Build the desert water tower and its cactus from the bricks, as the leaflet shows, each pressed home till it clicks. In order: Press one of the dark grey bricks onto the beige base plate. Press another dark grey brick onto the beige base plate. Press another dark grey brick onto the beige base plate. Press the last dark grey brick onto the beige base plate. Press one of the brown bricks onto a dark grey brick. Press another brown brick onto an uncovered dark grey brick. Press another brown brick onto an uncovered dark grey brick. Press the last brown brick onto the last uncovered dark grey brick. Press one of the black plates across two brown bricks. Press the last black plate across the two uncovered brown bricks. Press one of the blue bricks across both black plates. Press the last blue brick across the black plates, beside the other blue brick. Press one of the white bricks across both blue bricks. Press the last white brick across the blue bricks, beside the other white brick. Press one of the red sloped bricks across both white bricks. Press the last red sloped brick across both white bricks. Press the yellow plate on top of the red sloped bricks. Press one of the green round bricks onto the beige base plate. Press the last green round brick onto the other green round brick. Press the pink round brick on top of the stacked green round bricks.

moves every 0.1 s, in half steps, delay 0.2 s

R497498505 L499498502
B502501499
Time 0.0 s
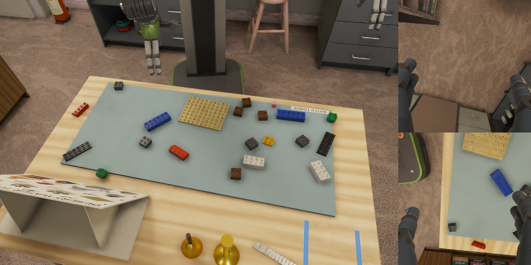C553 R454650444500600500500500400126t500425646i512574647m488574647e444564508 L639651488500600500500500600126t500575645i512426647m488426647e584576534

B507503497
R499498502 B515507493
B523510489
B529513486
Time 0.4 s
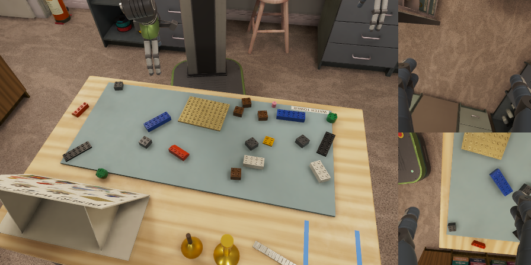C553 R454650444500600500500500400126t500425646i512574647m488574647e444565507 L639650485500600500500500600126t500575645i512426647m488426647e584576533

B535516484
B540518482
B545520480
L497496505 B548521478
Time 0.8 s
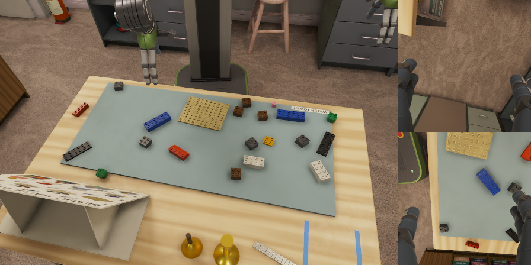C553 R453650429500600500494500400126t500425646i512574647m488574647e447564492 L640651461500600500506500600126t500575645i512426647m488426647e588576510

B550522476
B551522476
B551522476
B550521477
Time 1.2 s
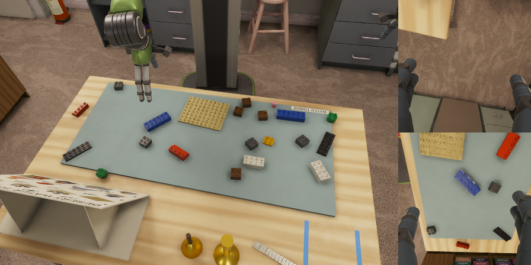C553 R451650413500600500488500401126t500425646i512574647m488574647e448564479 L640651434500600500512500599126t500575645i512426647m488426647e590576490

B548521478
B545520479
B541518481
B535515483
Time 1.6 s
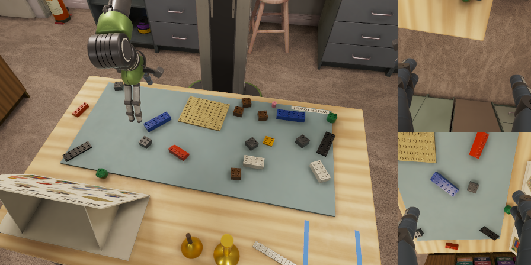C553 R447651392500600500481500402126t500425646i512574647m488574647e449565456 L636651398500600500519500598126t500575645i512426647m488426647e591576455

B529513486
B522510489
B516507493
B508504496
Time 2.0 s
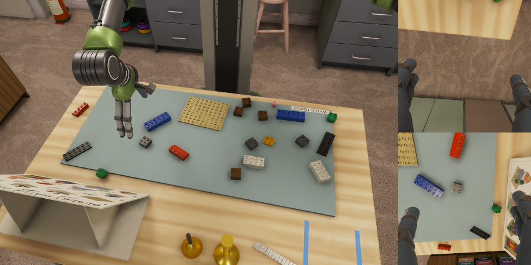C553 R444651381500600500477500403126t500425646i512574647m488574647e449565447 L634651380500600501523499597126t500575645i512426647m488426647e591576441

hold
hold
hold
hold
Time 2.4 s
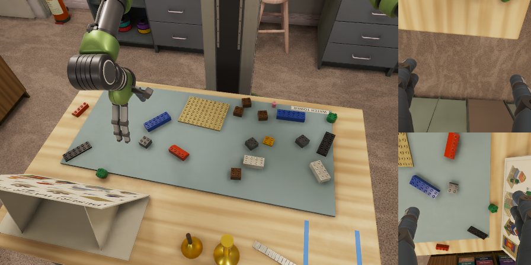C553 R443650379500600500476500403126t500425646i512574647m488574647e449565444 L633651376500600500524500597126t500575645i512426647m488426647e590577435

hold
hold
hold
hold
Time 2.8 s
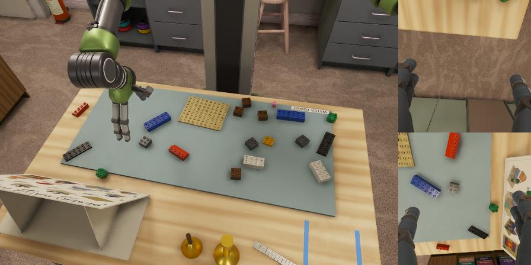C553 R443650379500600500476500403126t500425646i512574647m488574647e449564443 L633651376500600500524500597126t500575645i512426647m488426647e591576435

hold
R494508514t500504500i500496500m500496500 L488508508500510500500t500496500i500504500m500504500
R488522522498498501500t500512500i500488500m500488500 L476524511500522500500t500488500i500512500m500512500
R475544543496496501500 L453548518500542500500t500488500i500512500m500512500
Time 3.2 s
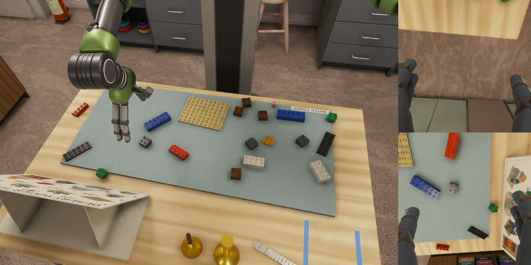C553 R443651380500600500476500403126t500426646i512573647m488573647e449565443 L633651376500600500525500597126t500574646i512427647m488427647e590576435

R463560563492496502500t500511499i500489499m500489499 L434564524500560500500t500489500i500511500m500511500
R453568587489494503500t500511499i500490499m500490499 L419568529500576500500t500489500i500511500m500511500
R449566601483494505500t500511500i500489500m500489500 L414562528498584499500t500489500i500511500m500511500
R448558612481492506500t500512500i500488500m500488500 L415554523498586499500t500489500i500511500m500511500
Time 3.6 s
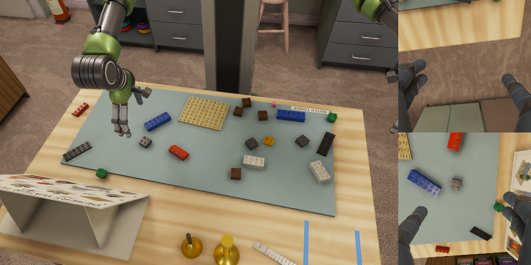C553 R439658386499600498478498403104t500439646i512560647m488560647e448571449 L625659378499600501548500588105t500562646i512440647m488440647e585581439

R447552616479494508500t500513500i500487500m500487500 L416548521498586501500t500489500i500511500m500511500
R448544618483494511500t500512500i500488500m500488500 L419540516500586500500t500489500i500511500m500511500
R448538620487494512500t500512500i500488500m500488500 L420534513500588500500t500489500i500511500m500511500
R448530620493492511500t500512500i500488500m500488500 L421528509500588500500t500489500i500512500m500512500
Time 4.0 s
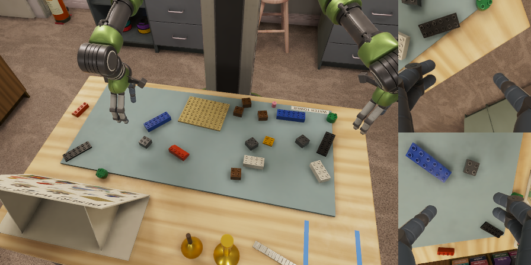C553 R430668404496599487482486403075t500453645i512546646m488546646e448586473 L611668382500600500584500554078t500548646i512453647m488453647e575589451

R448526620497492509500t500505500i500496500m500496500 L423526508498588501500t500493500i500506500m500506500
R448524620504492505500t500516497i500488498m500488498 L425522508498586501500t500491498i500507499m500507499
R448524620509494502500t500501500i500499500m500499500 L425522508498586501500t500497500i500503500m500503500
R448524620516494497500t500513497i500489498m500489498 L425522506498586501500t500492499i500507499m500507499
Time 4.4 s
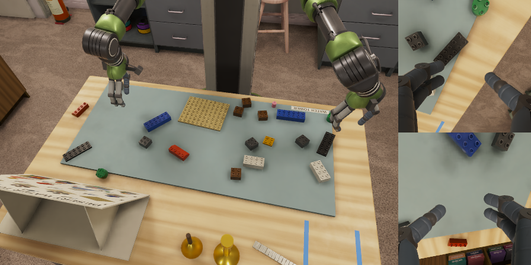C553 R422673424491598482487481403054t500464645i512535647m488535647e451594494 L598674384500600501600500506056t500537646i512464647m488464647e568593463

R448526620519494494500t500496501i500501501m500501501 L424524504498586501500t500481495i500515497m500515497
R449532615521494492500t500497501 L426528503498586501500t500495499i500504499m500504499
R450536611520494490500 L428532503498584501500t500505501i500498501m500498501
R458538596516494491500 L435538505498576501500t500511503
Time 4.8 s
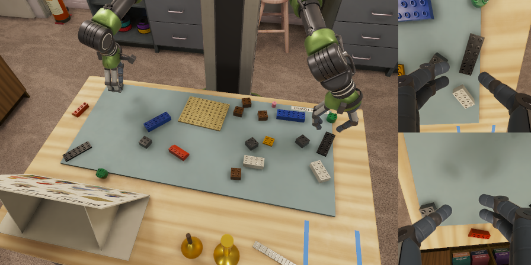C553 R412678446494599491491491401042t500470645i512530646m488530646e453596506 L584678384500600500587500451030t500522643i512475645m488475645e565595475

R465536579512494492500 L443538505498564501500
R475532557 L458534506498548501500
R484524538 L472526504498532501500i500499500m500499500
L487516504501518502500
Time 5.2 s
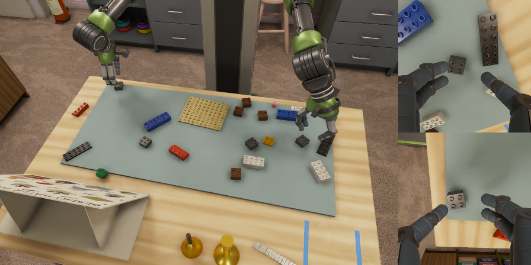C553 R406685461500600499494499400047t500468645i512531647m488531647e453596507 L574684385500600500562500421046t500532646i512469647m488469647e564596479

hold
R499500504
hold
hold
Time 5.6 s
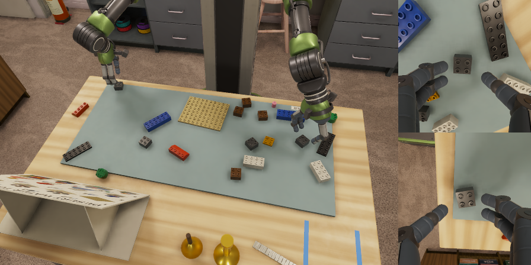C553 R405687463500600499494499400047t500468645i512531647m488531647e453596508 L572687385500600500555501417047t500533646i512469647m488469647e564596479

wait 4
R501498502 L501498502
hold
hold
R501500502502496499500 L497508505498498499500
R500504500502492499500 L496520507498496499500
R499510496502488499500 L497536509
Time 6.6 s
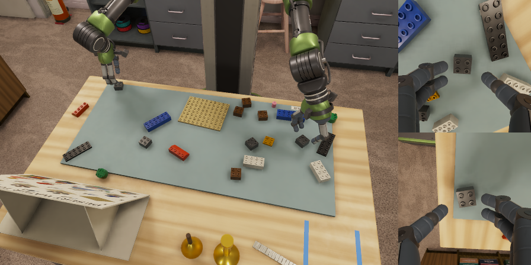C553 R404686463500600499494499400047t500468645i512531647m488531647e453596508 L572686385500600500555501417047t500533646i512469647m488469647e564596479

R501518496500486500500 L498544507t500496500i500504500m500504500
R501532496 L499540502500498500500t500495500i500505500m500505500
R499542498500494500500t500504500i500496500m500496500 L501530502t500495500i500505500m500505500
R500540500t500505500i500495500m500495500 L501518502t500495500i500505500m500505500
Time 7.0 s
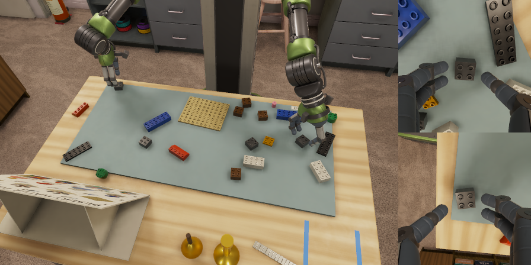C553 R404689463500600500501500400047t500468645i512531647m488531647e452596507 L571692386500600500557500418044t500531646i512470647m488470647e564596478

R501528502t500505500i500495500m500495500 Lt500495500i500505500m500505500
R501516502t500505500i500495500m500495500 Lt500495500i500505500m500505500
Rt500505500i500495500m500495500 L501498502t500495500i500505500m500505500
Rt500505500i500495500m500495500 L501490502t500498500i500505500m500505500
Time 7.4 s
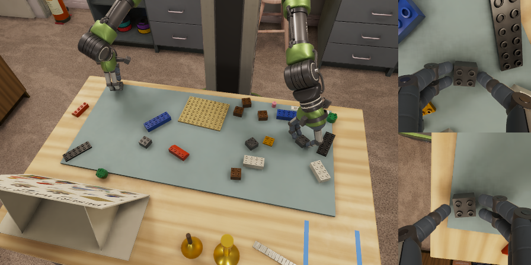C553 R404695462500600501502501400037t500472645i512527647m488527647e450595504 L571696386500600500557500418032t500525646i512476647m488476647e564595475

R501496502t500505500i500495500m500495500 L501480502t500494498i500505499m500505499
R501482502t500501500i500495500m500495500 L501462502t500480492i500514495m500514495
R502466501t500507498i500495499m500495499 L501450502t500469484i500523490m500523490
R506450500500498500500t500520492i500486495m500486495 L501450502t500467482i500526488m500526488
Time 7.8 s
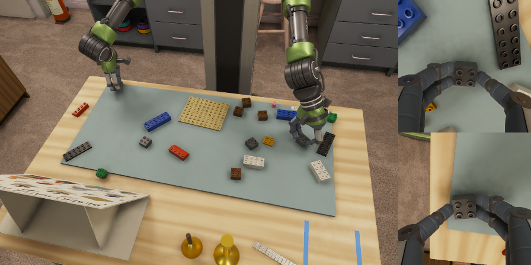C553 R404695462500600500502500400029t500476646i512523647m488523647e450595503 L571694386500600500557500418028t500523646i512478647m488478647e564596476

R515442495500492500500t500532484i500477490m500477490 L501460502t500468483i500527488m500527488
R540450488500482500500t500533482i500474488m500474488 L501476502t500469485
R568462477500470500500i500473488m500473488 Lt500470485i500528488m500528488
R593474468500460500500t500531484
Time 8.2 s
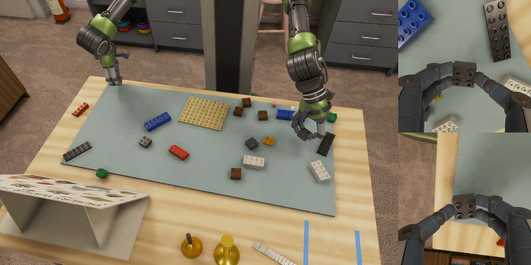C553 R407686461500600500506500400025t500479644i512521647m488521647e454596508 L571686387500600500557499418025t500520644i512478647m488478647e564596481

R604480465500454500500
R609486465499452498500
R611490465499450498500
R611494465499450498500
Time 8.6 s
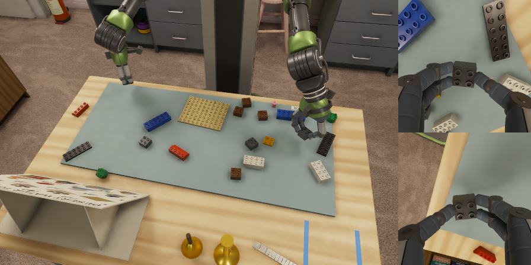C553 R420683456499600501527501404025t500480644i512522647m488522647e457596512 L571686386500600500557500418025t500520644i512478647m488478647e564596481

R610496463499450498500
R610498463499450498500
R612500462499450498500
R612502462499450498500
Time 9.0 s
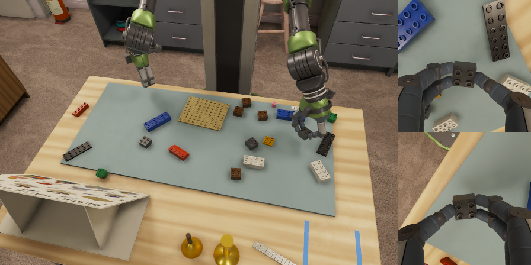C553 R439682450499600501553501415025t500480644i512522647m488522647e458596515 L571686386500600500557500418025t500520644i512478647m488478647e564596481

R612504462499452498500
R610506463499452498500
R610508463499452498500
R608510463499452498500
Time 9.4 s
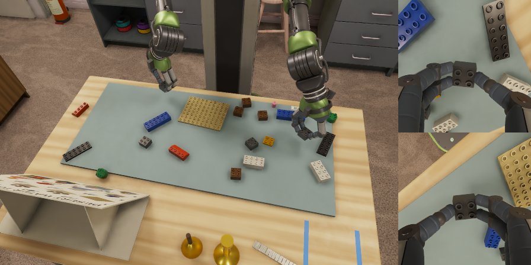C553 R457682443499600501575501434025t500480644i512522647m488522647e458596512 L571686386500600500557500418025t500520644i512478647m488478647e564596480

R602514465499454498500t500530486i500472488m500472488
R586522472499460498500
R567528480499470498500
R540530488499482498500
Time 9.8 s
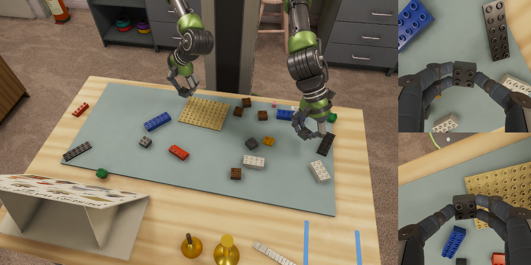C553 R477685436499600501591501459025t500480644i512521647m488521647e462595502 L571686386500600500557500418025t500520644i512478647m488478647e564596481

R519528494
R504520501
Lt500471486i500528487m500528487
R499504502
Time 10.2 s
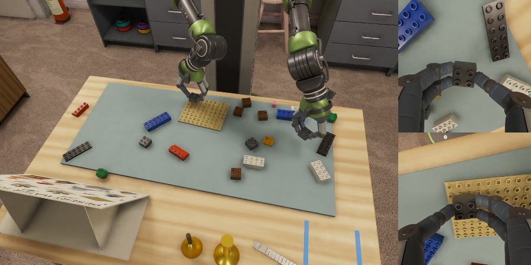C553 R482689434499600500594501467025t500480644i512521647m488521647e465595498 L572686386500600500557500418025t500520644i512478647m488478647e564596481

hold
hold
hold
R499506502498500494500
R497512503497500490500
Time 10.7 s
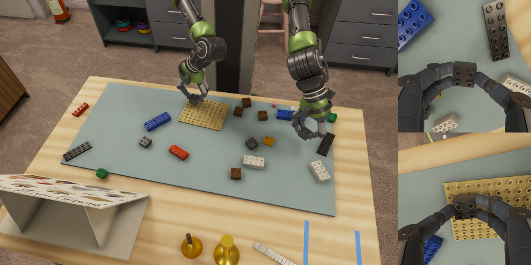C553 R482690434500600500594500467025t500480644i512521647m488521647e465594497 L572686386500600500557500418025t500521644i512479646m488479646e564596481

R497516503497500490500
R499514502
R501510502
R502504501
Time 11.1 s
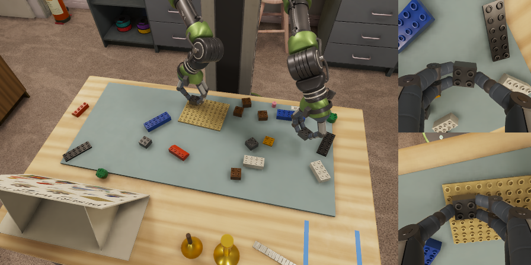C553 R482692434504600499594496467025t500480644i512521647m488521647e464595498 L571686386500600500557500418025t500521644i512479646m488479646e564596481

R502502499
R501500498
R498500499
R496500499
R495500504
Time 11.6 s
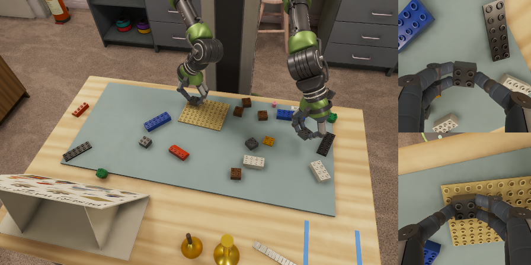C553 R482693434504600499594496467025t500479644i512521647m488521647e465594497 L571686386500600500557500418025t500521644i512479646m488479646e564596481

R498502507
R500508506
R502514506
R501522504
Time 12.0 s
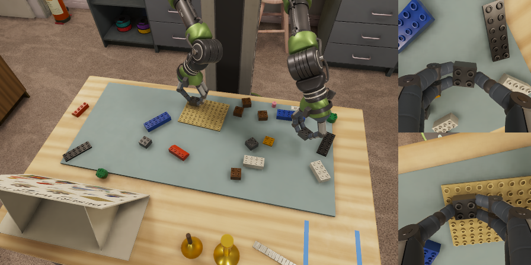C553 R482693434504600499594495467025t500480644i512521647m488521647e464595498 L572686386500600500557500418025t500521644i512479646m488479646e564596480

R499526502
R499522504t500532484i500474489m500474489
R499522504
hold
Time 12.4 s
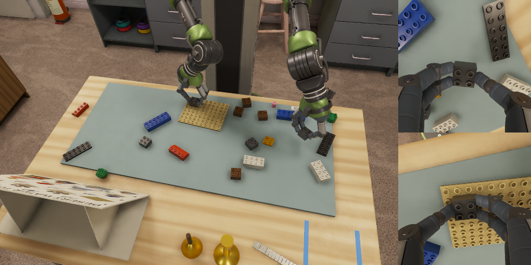C553 R482695434504600499594495467025t500479644i512521646m488521646e465594496 L571686387500600500557500418025t500521644i512479646m488479646e564596480

hold
hold
R499510504t500517494i500486496m500486496
R499502504t500499500i500499500m500499500 L496500501t500471487i500529487m500529487
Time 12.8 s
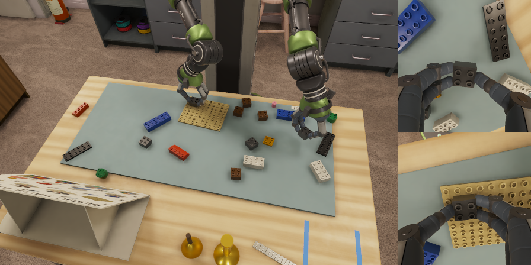C553 R482695434504600498594495467025t500480644i512521646m488521646e465594496 L571686387500600500557500418025t500521644i512479646m488479646e564596480

R499500504t500499500i500501500m500501500 L486498508500506500500
R499500504t500498500i500502500m500502500 L470496517500512500500
R499498504t500497500i500503500m500503500 L441492534500522500500
R499494504i500503500m500503500 L412488549501530502500
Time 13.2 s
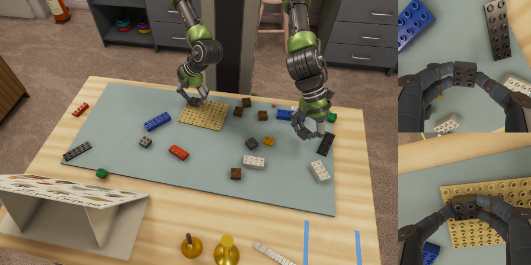C553 R482695434504600499594495467029t500477644i512523646m488523646e465595497 L570686387500600500556500417025t500521644i512479646m488479646e564596481

R499480502 L394488563502538501500
R498466501500498500500t500498500i500502500m500502500 L385490568502542501500
R488454489500488500500t500498501i500502500m500502500 L381492569502544501500
R473452473500476500500t500494501i500505500m500505500 L378494568502544501500
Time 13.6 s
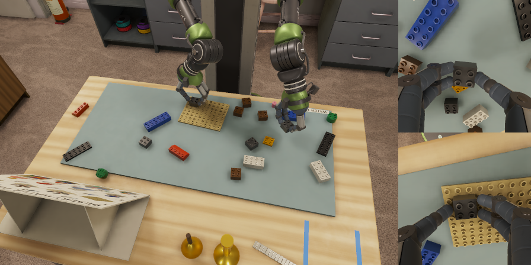C553 R482693434504600499594495467034t500475644i512526646m488526646e464595498 L556684395500600500541500409025t500521644i512479646m488479646e565596488

R448458447501454502500t500494501 L378494568502544501500
R428470426501434502500 L378496568502544501500
R414480409499422502500 L379498570502544501500
R406488403499416504500 L378498568502542501500
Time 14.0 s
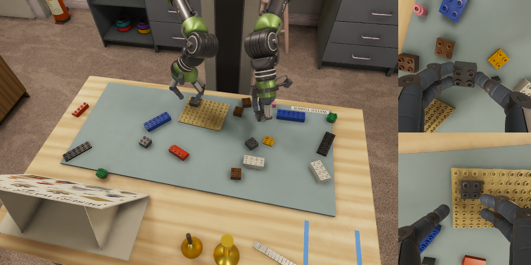C553 R476686429505600500599496483044t500469645i512530646m488530646e463595500 L536683406501600502516501401025t500521644i512479646m488479646e568596494

R404494402497414505500 L379502570502542501500
R404498402497412505500 L379504570502544501500
R404502402495412504500 L384510566502542501500
R406506403495414504500 L393514559502538501500
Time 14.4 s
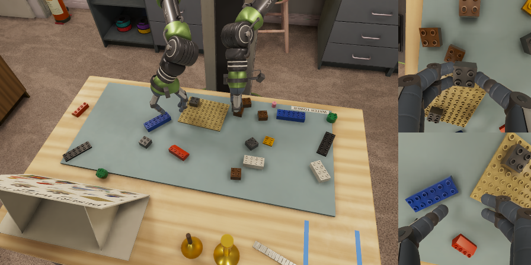C553 R461684413503600502595496531046t500468645i512531646m488531646e461594496 L516683418502600502492502400025t500521644i512479646m488479646e571596494

R415510413495424504500 L416526548502530501500
R428512426495434504500 L441534534502520501500
R446510445496452501500 L466536520502512501500
R464508463496468501500 L484532511
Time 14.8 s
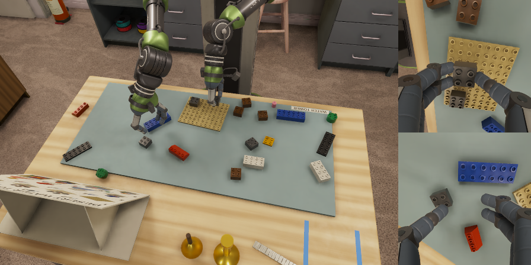C553 R444685396500600502567498574046t500468645i512531646m488531646e457592486 L499687428503600503470504405025t500521644i512479646m488479646e567596489

R482504480496482501500 L495520504
R494502493498492501500
hold
R501498502
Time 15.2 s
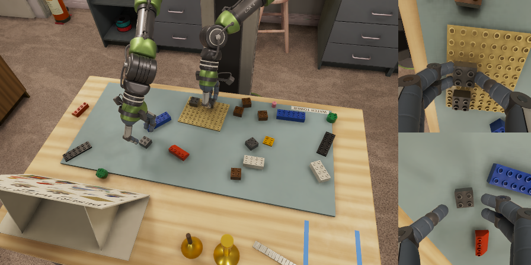C553 R440687391500600500556500583046t500468645i512531646m488531646e455591482 L497691429502600504468504405025t500521644i512479646m488479646e565596487

hold
hold
R503508503 L501504502
R503520503 L501508502501502502500
R503534503 L502510501
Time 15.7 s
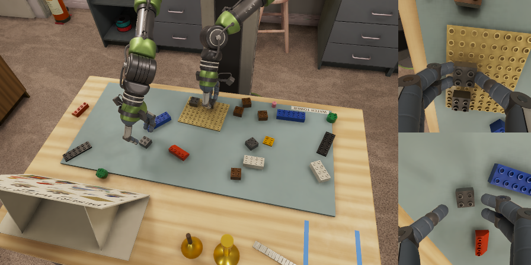C553 R440687391500600500556500583046t500468645i512531646m488531646e455591482 L497691429502600504468504405025t500521644i512479646m488479646e565596487

R502542501t500504500i500496500m500496500 L502510501
R501538502 L503508503
R501526502t500504500i500496500m500496500 L503504503
R501514502t500504500i500496500m500496500 L501502504
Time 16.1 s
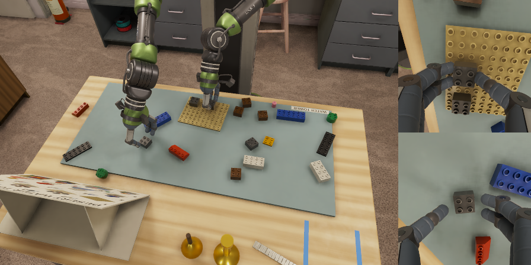C553 R440692391500600500556500583043t500469645i512530646m488530646e455589478 L497693429502600504467504406025t500521644i512479646m488479646e565596487

R501506502t500504500i500496500m500496500 L497500505
Rt500504500i500496500m500496500 L497500503
R501498502t500504500i500496500m500496500 L498500499
R501490502t500504500i500496500m500496500 L501500496
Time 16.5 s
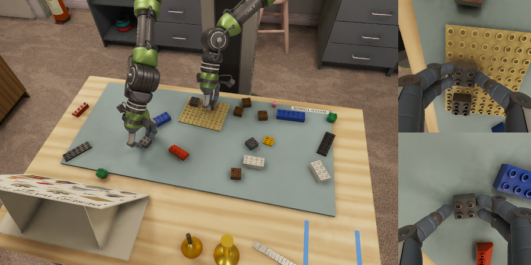C553 R440695391500600500556500583034t500474645i512525646m488525646e455588475 L497693429501600504467504406025t500521644i512479646m488479646e565596487

R501480502t500501500i500496500m500496500 L503502495t500471488i500529486m500529486
R501462502t500505498i500496499m500496499 L504508499
R501450502t500518493i500487496m500487496 L503514503
R501450502t500530485i500478491m500478491 L501522504
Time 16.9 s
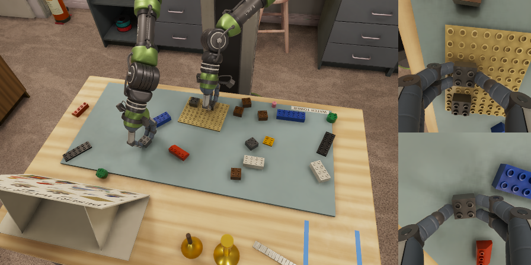C553 R440694391500600500556500583029t500476645i512522647m488522647e455588476 L497694428501600504467504406025t500521645i512479646m488479646e564596486

R501462502t500532483i500475489m500475489 L501526504t500469486i500526488m500526488
R501476502t500530485i500474489m500474489 L501524502t500467482i500525490m500525490
Ri500473489m500473489
hold
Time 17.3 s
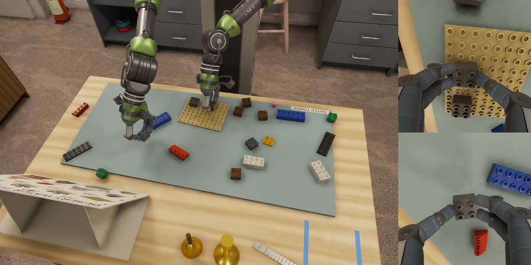C553 R440686391500600500556500583025t500480643i512522646m488522646e455591482 L497695429501600503467503406025t500521645i512480645m488480645e564596486

R499500498t500529486
hold
hold
L504510505t500484494i500515496m500514496
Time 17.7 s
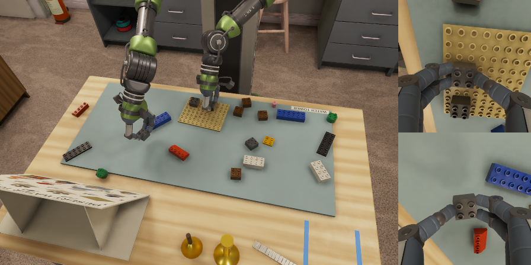C553 R440685391500600500556500583025t500480643i512522646m488522646e455591483 L497695428501600504467504406025t500519643i512478645m488478645e563596486

L504502505t500500501i500501500m500501500
L504500505t500501500i500499500m500499500
Lt500502500i500497500m500497500
L502498506t500502499
L501494504
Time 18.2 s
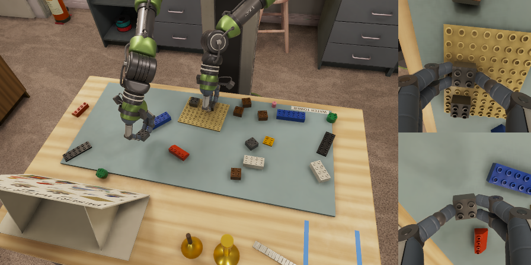C553 R440686391500600500556500583025t500480643i512522646m488522646e455591483 L497695428501600504467504406029t500522644i512476646m488476646e564596486

L501480504t500501500i500499500m500499500
R503498503 L502466501498498501500
R511496509500498500500 L512454490498492501500
R525494520499496498500 L520452475498484501500t500505501i500496500m500496500
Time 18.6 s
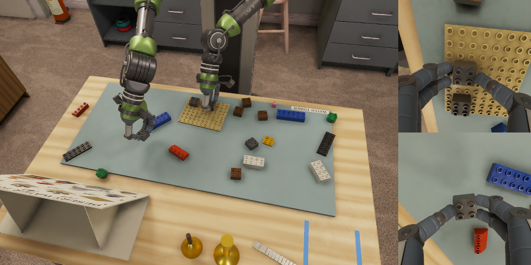C553 R440685391500600500556500583025t500480643i512522646m488522646e455591483 L497693429501600504467504406032t500524643i512474646m488475646e564596486

R549492539501490498500 L537460456500472500500t500506502i500495501m500495501
R571488556502486499500 L551470439500462500500t500507502
R588488570504482499500t500528487i500473488m500473488 L559480426498454501500t500505501
R598490577504480499500 L562486421496450499500i500498500m500498500
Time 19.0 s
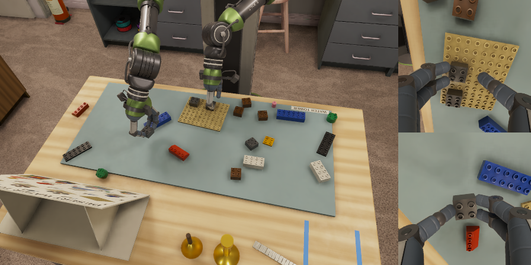C553 R445685395501600501553499585025t500480643i512522646m488522646e456592487 L501686424501600504477504403040t500528645i512471646m488471646e567596488

R601494580504480499500 L564492420496450499500
R601498578504480499500 L564496420498450499500
R595506574506482498500 L562498421498450499500
R585516567505484496500 L564502420497450497500
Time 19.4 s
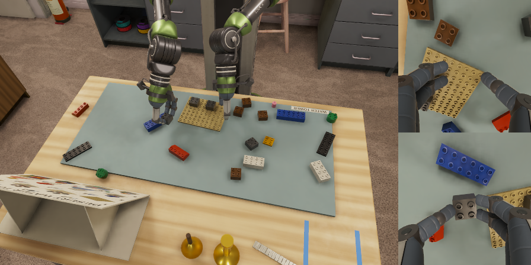C553 R461683407500600503543498590025t500480643i512522646m488522646e459595500 L511684410499600502505502400046t500532645i512469647m488469647e565596487

R563530550503488497500 L562504421497450497500
R541540534501492498500 L562508423497450497500
R522542518 L556508429498456499500
R509534508 L549510439498462499500
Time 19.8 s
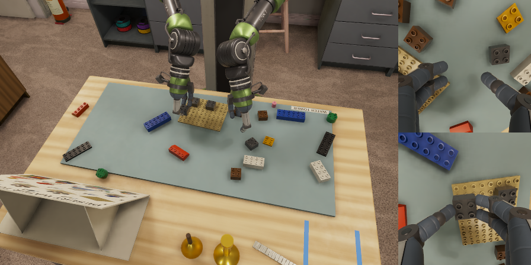C553 R475686417501600505535495594025t500480643i512522646m488522646e459596507 L521684397499600501534501406047t500532645i512469647m488469646e560596480

R503520503 L534508454498472499500
L524506470498480499500
hold
hold
